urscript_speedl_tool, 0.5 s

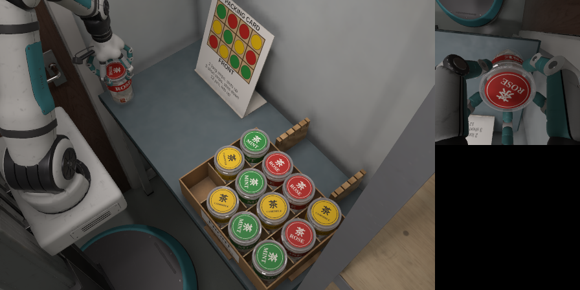R -350 978 879, 0 100 0, 19 0 98, 83, tips 0 -49 146, 47 -15 146, 29 40 146, -29 40 146, -47 -15 146. Base. Camera 1155, -2 85 52, 100 2 0

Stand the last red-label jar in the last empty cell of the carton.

speedl(in_tool([-0.156, -0.132, -0.101, -0.01, 0.01, 0.40]), a=5)
rq_move(146)
set_thumb([0.000, 0.000, 0.000])
set_index([0.000, 0.000, 0.000])
set_middle([0.000, 0.000, 0.000])
set_ring([0.000, 0.000, 0.000])
set_little([0.000, 0.000, 0.000])
set_base([0.000, 0.000, 0.000])
